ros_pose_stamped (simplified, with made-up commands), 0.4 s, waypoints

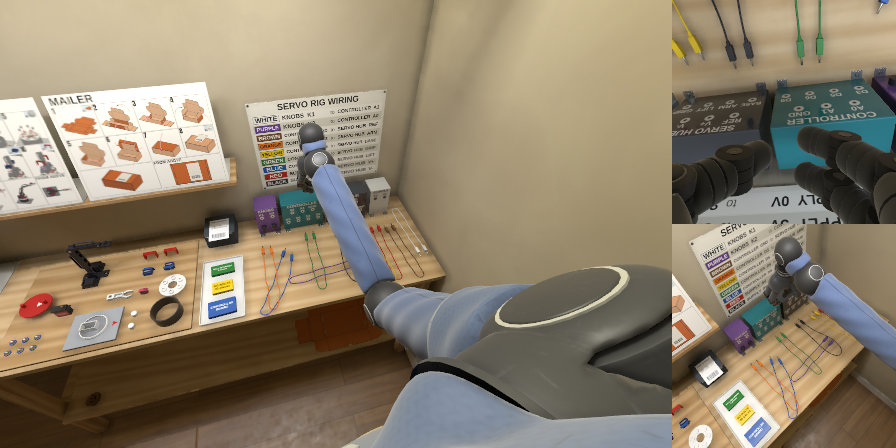R 903 -478 254, 27 -17 -95, 51 86 -1, 17, tips 0 -21 176, 15 19 178, -15 19 178. Base. Head -34 45. Camera 125 -52 943, 59 -39 -71, -55 -83 0
pose: {position: {x: 0.9029, y: -0.4778, z: 0.2538}, orientation: {x: 0.259, y: 0.952, z: -0.048, w: 0.157}}
gripper: {position: 0.0173}
thumb: {thumb_x: 0.0000, thumb_y: -0.0206, thumb_z: 0.1764}
index: {index_x: 0.0152, index_y: 0.0192, index_z: 0.1776}
middle: {middle_x: -0.0152, middle_y: 0.0192, middle_z: 0.1776}
base: {forward: 0.0000, left: 0.0000, turn_left: 0.000}
head: {pan: -0.586, tilt: 0.784}

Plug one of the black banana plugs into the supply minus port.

pose: {position: {x: 0.8669, y: -0.5346, z: 0.1278}, orientation: {x: 0.135, y: 0.991, z: 0.000, w: 0.002}}
gripper: {position: 0.0171}
thumb: {thumb_x: 0.0000, thumb_y: -0.0213, thumb_z: 0.1760}
index: {index_x: 0.0152, index_y: 0.0194, index_z: 0.1777}
middle: {middle_x: -0.0152, middle_y: 0.0194, middle_z: 0.1777}
base: {forward: 0.0001, left: 0.0000, turn_left: 0.000}
head: {pan: -0.584, tilt: 0.784}
